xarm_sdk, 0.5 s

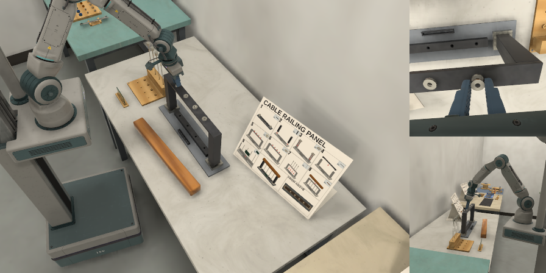R 573 8 246, 17 4 -98, -23 97 0, 20. Base. Camera 350 -1079 1220, 19 60 -77, 95 -31 0
arm.set_servo_cartesian([573.1, 8.5, 246.1, 179.9, 10.0, -166.6])
arm.set_gripper_position(154)
base.move(0.0, 0.0, 0.0)

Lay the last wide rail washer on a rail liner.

arm.set_servo_cartesian([573.7, 9.0, 232.9, 180.2, 10.5, -166.6])
arm.set_gripper_position(110)
base.move(0.1, 0.0, 0.0)
